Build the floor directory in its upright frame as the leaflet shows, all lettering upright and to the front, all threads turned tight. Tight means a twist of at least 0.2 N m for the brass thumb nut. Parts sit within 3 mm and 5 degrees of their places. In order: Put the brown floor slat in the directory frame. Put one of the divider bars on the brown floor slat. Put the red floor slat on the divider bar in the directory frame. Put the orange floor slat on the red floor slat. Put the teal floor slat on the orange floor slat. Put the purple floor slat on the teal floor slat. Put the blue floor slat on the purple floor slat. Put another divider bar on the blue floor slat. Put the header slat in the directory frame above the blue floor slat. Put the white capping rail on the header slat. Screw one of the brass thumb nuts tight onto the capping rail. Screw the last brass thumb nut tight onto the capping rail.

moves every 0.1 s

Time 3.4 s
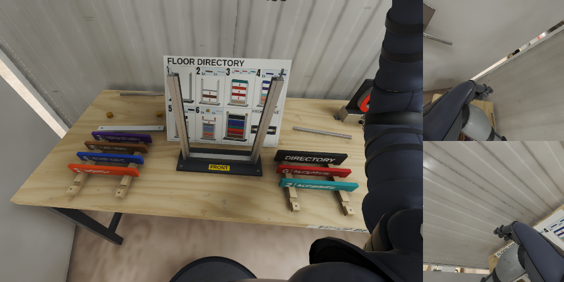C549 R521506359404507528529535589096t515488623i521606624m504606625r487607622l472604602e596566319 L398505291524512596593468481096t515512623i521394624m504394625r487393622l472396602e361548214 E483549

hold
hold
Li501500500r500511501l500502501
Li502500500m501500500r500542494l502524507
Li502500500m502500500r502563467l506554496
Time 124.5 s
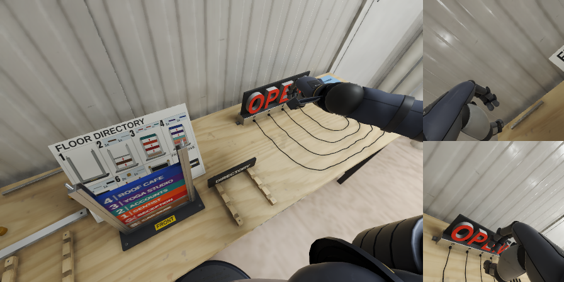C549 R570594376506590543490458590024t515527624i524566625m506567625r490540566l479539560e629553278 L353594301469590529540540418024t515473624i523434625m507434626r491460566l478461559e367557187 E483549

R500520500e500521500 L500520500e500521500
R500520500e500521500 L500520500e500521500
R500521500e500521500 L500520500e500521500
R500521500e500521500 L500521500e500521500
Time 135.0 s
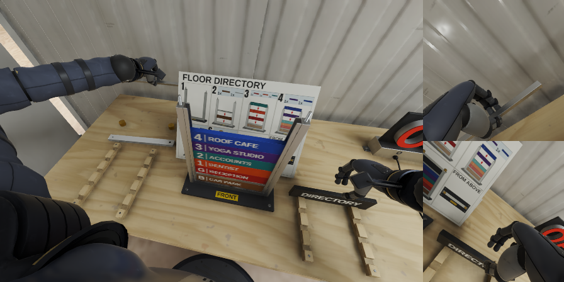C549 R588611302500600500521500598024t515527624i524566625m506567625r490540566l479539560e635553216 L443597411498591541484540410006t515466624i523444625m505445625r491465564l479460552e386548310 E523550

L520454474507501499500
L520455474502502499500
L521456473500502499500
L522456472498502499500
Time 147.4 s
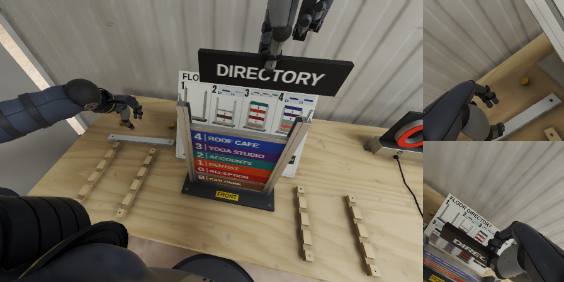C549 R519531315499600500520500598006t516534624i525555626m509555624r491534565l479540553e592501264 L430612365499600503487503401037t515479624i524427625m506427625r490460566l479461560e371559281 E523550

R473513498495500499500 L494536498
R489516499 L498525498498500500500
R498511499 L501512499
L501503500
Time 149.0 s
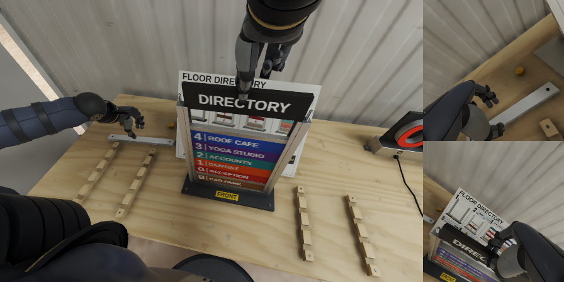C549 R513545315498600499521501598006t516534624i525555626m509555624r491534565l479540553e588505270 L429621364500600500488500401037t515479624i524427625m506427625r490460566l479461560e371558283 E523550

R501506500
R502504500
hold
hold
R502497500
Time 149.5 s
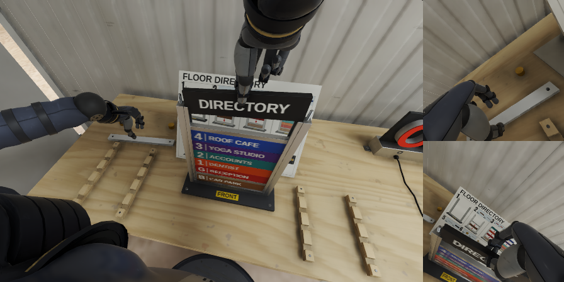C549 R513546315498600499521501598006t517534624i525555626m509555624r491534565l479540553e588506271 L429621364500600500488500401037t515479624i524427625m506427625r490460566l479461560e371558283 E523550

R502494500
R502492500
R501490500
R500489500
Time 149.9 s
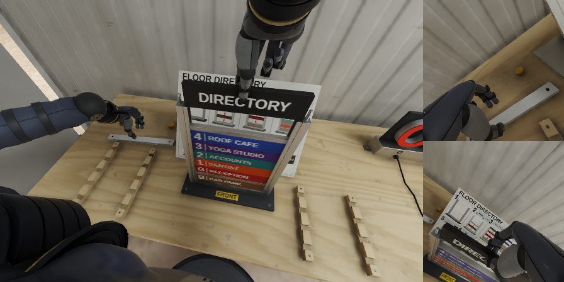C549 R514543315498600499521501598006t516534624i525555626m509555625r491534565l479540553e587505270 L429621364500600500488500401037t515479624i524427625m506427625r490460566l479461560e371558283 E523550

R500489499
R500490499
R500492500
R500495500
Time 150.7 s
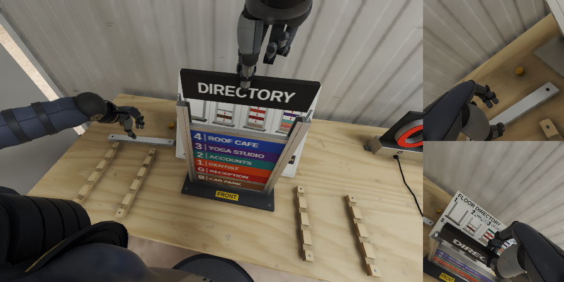C549 R513539315498600499521501598006t516534624i525555626m509555625r491534565l479540553e587503269 L429621364500600500488500401037t515479624i524427625m506427625r490460566l479461560e371558283 E523550

R499509498502501500500e500499499
R499510498
R499507499
R500507500
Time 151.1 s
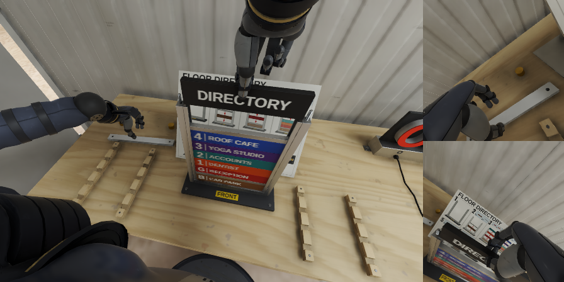C549 R513543315498600501522500598006t516534624i525555626m509555625r491534565l479540553e587503270 L429621364500600500488500401037t515479624i524427625m506427625r490460566l479461560e371558283 E523550

R500507500
R500507500
R500506499
hold
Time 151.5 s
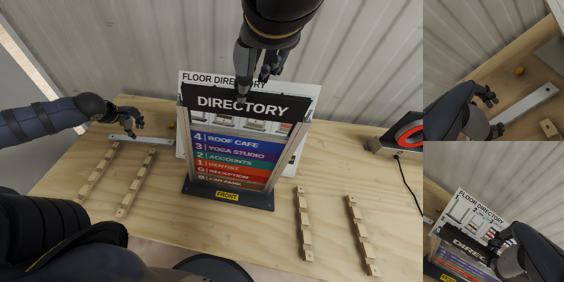C549 R513546314498600501522500598006t516534624i525555626m509555625r491534565l479540553e587505270 L429621364500600500488500401037t515479624i524427625m506427625r490460566l479461560e371558283 E523550

hold
R501500500
hold
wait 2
R500505500
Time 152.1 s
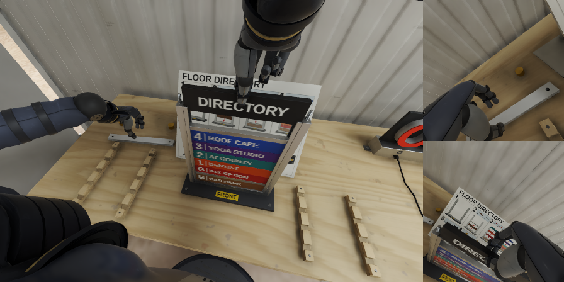C549 R513546314498600501522500598006t516534624i525555626m509555625r491534565l479540553e587505270 L429621364500600500488500401037t515479624i524427625m506427625r490460566l479461560e371558283 E523550

R500510500
R500514500
R500515500
R500514499
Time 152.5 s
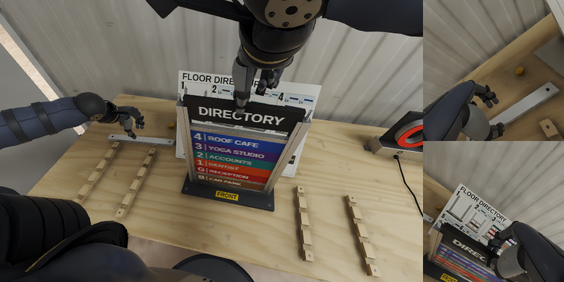C549 R513552314498600501522500598006t516534624i525555626m509555625r491534565l479540553e588507272 L429621364500600500488500401037t515479624i524427625m506427625r490460566l479461560e371558283 E523550

R500513499
R500511500
R500509500
hold
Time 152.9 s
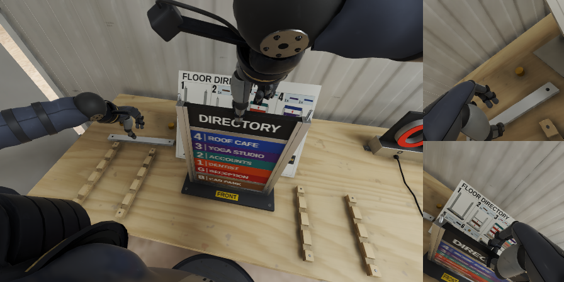C549 R513557314498600501522500598006t516534624i525555626m509555625r491534565l479540553e588509273 L429621364500600500488500401037t515479624i524427625m506427625r490460566l479461560e371558283 E523550

hold
hold
R501500500t502528488i496487495m496486493 L501509500
Rt501512496i498495498m498494497 L501518500
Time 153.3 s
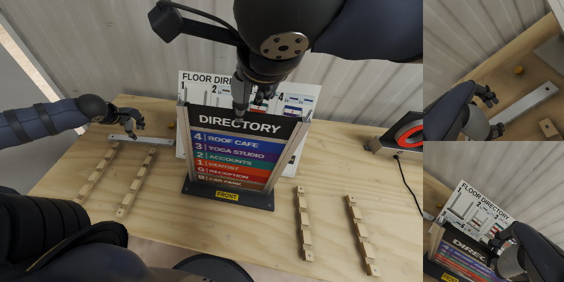C549 R513557314498600501522500598006t516534624i525555626m509556625r491534565l479540553e588509273 L429624364500600500488500401037t515479624i524427625m506427625r490460566l479461560e371557283 E523550

Rt500499500i500501500m501500500 L500522500
Rt500498500i500502500m501502500 L500521500
Rt500498500i500503500m501503500 L500517500
R500499500t500497500i500504500m500504500 L500511500
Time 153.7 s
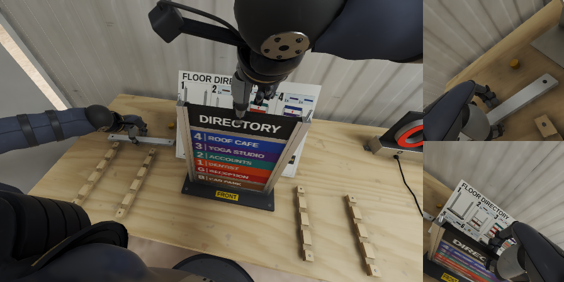C549 R513557314498600501522500598012t516531624i525558626m510558625r491534565l479540553e588509273 L429632364500600500488500401037t515479624i524427625m506427625r490460566l479461560e372556286 E523550

R500494500t500493500i500509500m499509500r500502500l500499502 L500506499
R500489499t499495500i499508500r500503502l500499504
R500486499t499498500m498505500r500503501l500499503
R500486500t499501500m498501500r500503502e498491495
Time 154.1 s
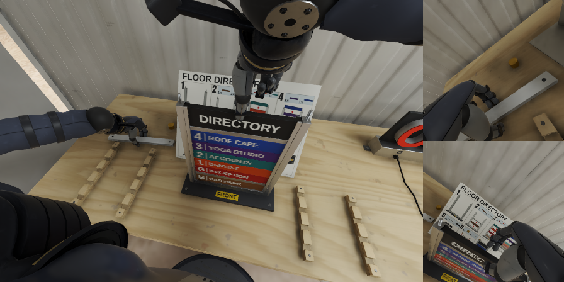C549 R513552314498600501522500598026t515526624i524567626m508567625r491537566l479539556e588508272 L429633364500600500488500401037t515479624i524427625m506427625r490460566l479461560e372556286 E523550

R500491501r500502500l500500502e498493496
Rm499500500 Li499500500
Ri500499499r499501500l500500502
Rr499501500l500500502
Rr500501500 Lt500496500i500504500m500504500
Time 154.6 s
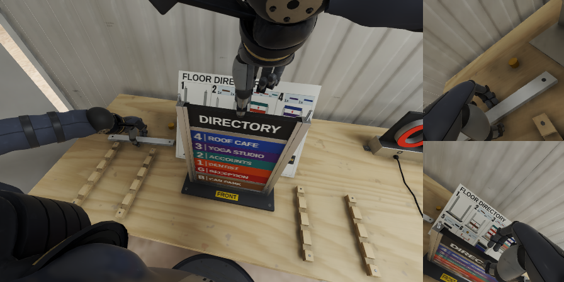C549 R513551315498600501522500598024t515527624i524566625m507567625r490539566l479539559e588506271 L429633364500600500488500401036t515479624i523427625m506427625r490460566l479461560e372556286 E523550

Rr500501500 Lt500495500
Li500505500m500504500
Lt500496500i500505500m500504500
Lt500496500i500505500m500504500
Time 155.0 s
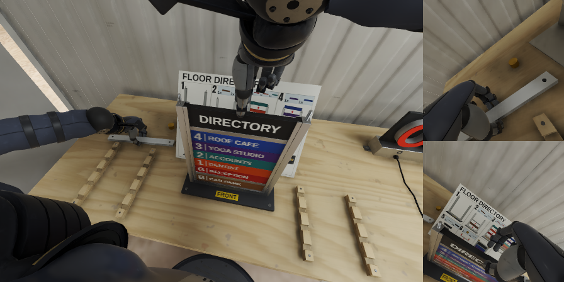C549 R513551315498600501522500598024t515527624i524566625m507567625r490540567l479539559e588506271 L429633364500600500488500401025t515473624i523433626m506433625r490460566l479461560e372556286 E523550

Lt500496500i500505500m500505500
Lt500501500i500501500m500502500
Lt501492498i500504499m500503499r500499499l500499499
Lt502482495i499508497m500507497r500500497l501499498
Lt503475491i498512496m500510495l501499497
Lt502477492r500500497
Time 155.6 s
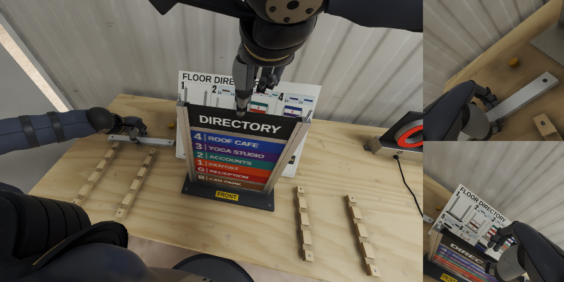C549 R513551315498600501522500598024t515527624i524566625m507567625r490540567l479539559e588506271 L429633364500600500488500401021t515471624i524435625m506435625r490460564l479461558e372556286 E523550

Lt502477492i499512496m500511496r500500497l500500498
Lr500500497l500500498
Lr500500497l500500498
hold
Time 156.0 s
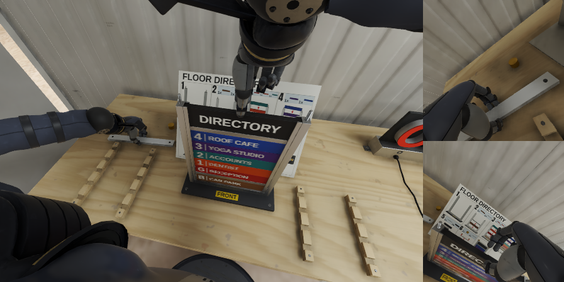C549 R513551315498600501522500598024t515527624i524566625m507567625r490540567l479539559e588506271 L429633364500600500488500401020t515471624i524436625m507435625r490460561l479460555e372556286 E523550

Lr500503501l500499498
Lr500502502
Lr500502502
Lr500502502
hold
Lr500502502
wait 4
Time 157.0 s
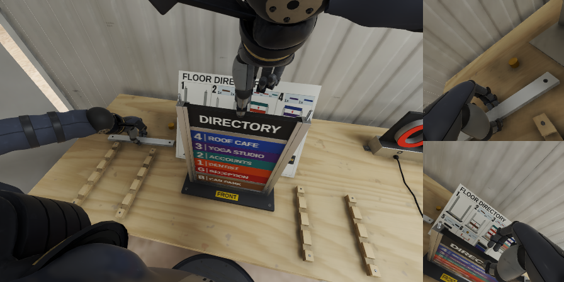C549 R513551315498600501522500598024t515527624i524566625m507567625r490540567l479539559e588506271 L429633364500600500488500401020t515471624i524436625m507435625r491465564l479459553e372556286 E523550

R505493501 L501491500
R513487503502500500500 L500480501
R526483507506500500500 L497469502502500500500
R538484509510500501500 L495462502504500501500
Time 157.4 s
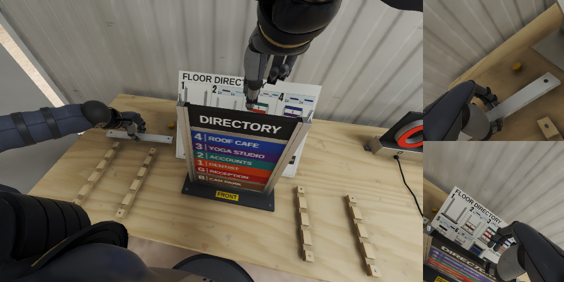C549 R517547316498600503522498597024t515527624i524566625m507567625r490540567l479539559e593506268 L429627364500600500488500401020t515471624i524436625m507435625r491465564l479459553e371557283 E523550

R546486510514500501500 L494454503509500502500
R549490509517500500500 L495447504514500503500
R550496508518500499500 L497446503517501504500
R551501506517500498500e541522465 L502448501518501504500
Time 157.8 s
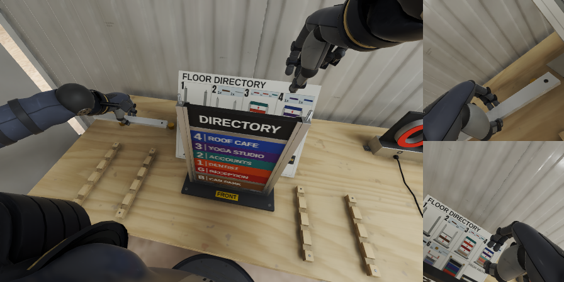C549 R539542321498596527522474594024t515527624i524566625m507567625r490540567l479539559e610512256 L426605367496598519487518403020t515471624i524436625m507435625r491465564l479459553e369559275 E523550

R552509504513500497500e538526464 L508448498517501503500
R551516501508501496500e533527465 L514447496515501502500
R549523498503501496500e528527466 L521448495509501500500
R546527496501501495500e524527467 L527451494504501498500
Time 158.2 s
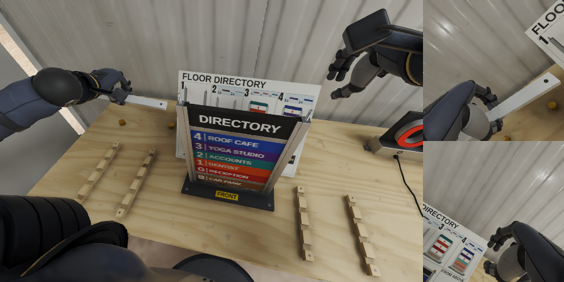C549 R560548323503592540521461589024t515527624i524566625m507567625r490540567l479539559e624524241 L432582366494592539485538409020t515471624i524436625m507435625r491465564l479459553e369560274 E523550

R544530495499501495500e520527468 L532454491501501497500
R543532493497501494500e516524468 L535456489500502497500
R543531491496501494500e513522467 L537459487499502497500
R544530491497501494500e511522466 L539462485499502496500
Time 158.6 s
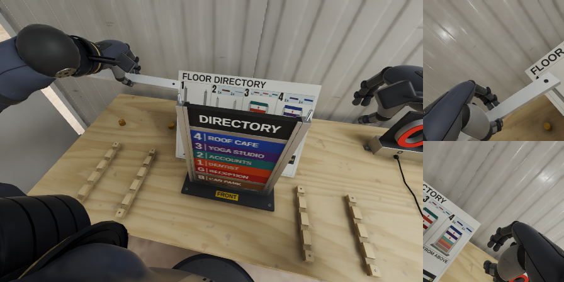C549 R579561320511592537519462591024t515527624i524566625m507567625r490540567l479539559e632534227 L446563362499592540485539409020t515471624i524436625m507435625r491465564l479459553e373554288 E523550

R544530490498501494500e509522464 L541464484499502496500
R544529490499501494500 L543466483498502496500
R542526490501501496500 L543469481498502496500
R538522491 L544471479498502495500
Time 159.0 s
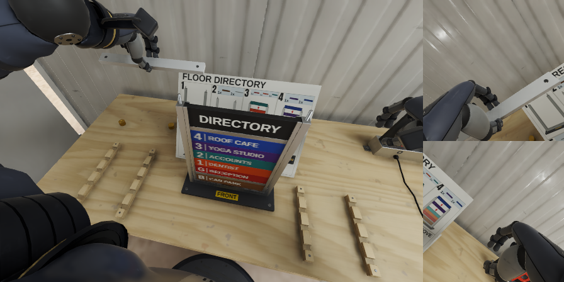C549 R598573315518592535517462591024t515527624i524566625m507567625r490540567l479539559e635544211 L464549354506592538484538409020t515471624i524436625m507435625r491465564l479459553e382541303 E523550

R528516493501500499500 L544473477498502495500
R518510495 L544476475497502495500e534463525
R509505498 L544480473494502496500e537461521
L544484471490502498500e542461519
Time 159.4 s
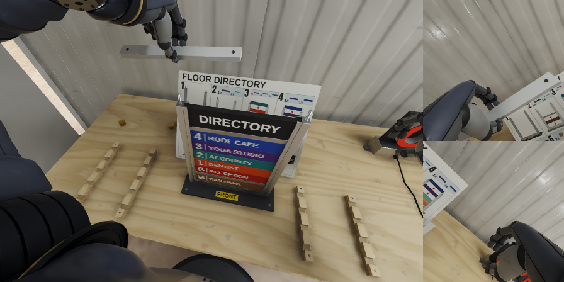C549 R607578313519591536516461591024t515527624i524566625m507567625r490540567l479539559e634547203 L481540345512593534485536408020t515471624i524436625m507435625r491465564l479459553e396526314 E523550

L544488468486501502500e548461518
L543492466484501505500e552462514
L542498463483501507500e552465509
L539503461485501508500e548464500
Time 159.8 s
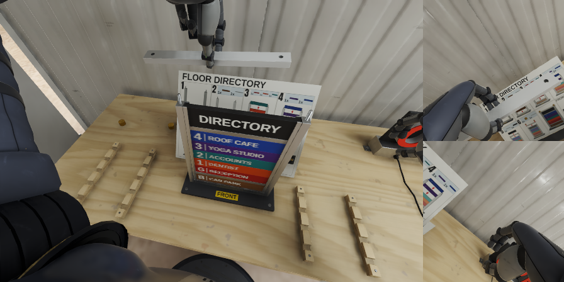C549 R607578313519591536517461590024t515527624i524566625m507567625r490540567l479539559e634547203 L501536328507599511482512402020t515471624i524436625m507435625r491465564l479459553e417510320 E523550

L532507463489501507500e541470496
L525510468493501504500e534480497
L515513480496500502500e521492500
L506513491
